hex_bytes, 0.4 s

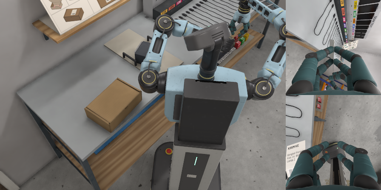R 492 958 1207, 0 100 0, 87 0 -49, 20, tips 18 -18 131, 19 18 131, -19 18 131, -19 -18 131. L 362 947 1186, -1 44 90, -1 -90 44, 0, tips 19 8 130, 19 -5 130, -19 -6 130, -19 7 130. Base. Camera 1122, -3 78 63, 100 3 0

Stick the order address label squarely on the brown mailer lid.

7F87F27FF800800800D348008008008008008008008008008008008008147FD810800800800FFF800800800800800800800800800800800800800800800
